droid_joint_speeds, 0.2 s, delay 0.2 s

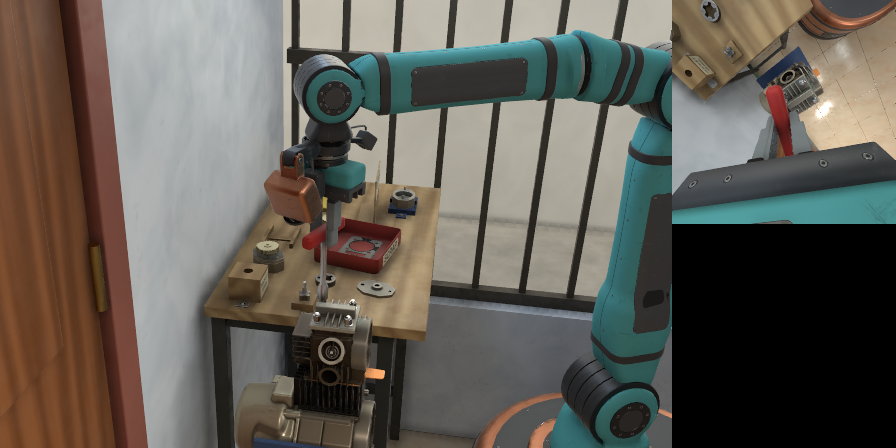R joints -13 -4 98 0 86 -45, 603 126 222, 0 0 -100, -85 53 0, 18. Base. Camera 590 1138 712, 0 -91 -42, -100 -1 3

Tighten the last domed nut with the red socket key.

[0.01, 0.01, -0.02, 0.01, 0.05, -2.03, 1.00, 0.000, 0.000, 0.00]
